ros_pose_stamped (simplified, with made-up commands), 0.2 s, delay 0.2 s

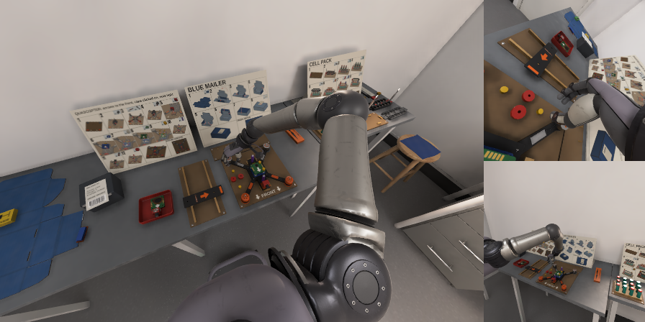R 504 -140 78, 0 0 -100, 21 98 0, 25, tips 13 21 104, 20 58 106, 6 58 105, -8 34 55. Base. Head -22 55. Camera 118 -29 664, 53 -21 -82, -38 -93 0
pose: {position: {x: 0.5042, y: -0.1400, z: 0.0778}, orientation: {x: -0.106, y: -0.994, z: 0.001, w: 0.002}}
gripper: {position: 0.0247}
thumb: {thumb_x: 0.0127, thumb_y: 0.0209, thumb_z: 0.1043}
index: {index_x: 0.0203, index_y: 0.0580, index_z: 0.1057}
middle: {middle_x: 0.0056, middle_y: 0.0583, middle_z: 0.1054}
ring: {ring_x: -0.0082, ring_y: 0.0336, ring_z: 0.0550}
base: {forward: 0.0000, left: 0.0000, turn_left: 0.000}
head: {pan: -0.385, tilt: 0.961}

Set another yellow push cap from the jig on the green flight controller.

pose: {position: {x: 0.5038, y: -0.1400, z: 0.0385}, orientation: {x: -0.106, y: -0.994, z: 0.001, w: 0.001}}
gripper: {position: 0.0250}
thumb: {thumb_x: 0.0128, thumb_y: 0.0206, thumb_z: 0.1050}
index: {index_x: 0.0196, index_y: 0.0573, index_z: 0.1049}
middle: {middle_x: 0.0056, middle_y: 0.0585, middle_z: 0.1055}
ring: {ring_x: -0.0083, ring_y: 0.0339, ring_z: 0.0544}
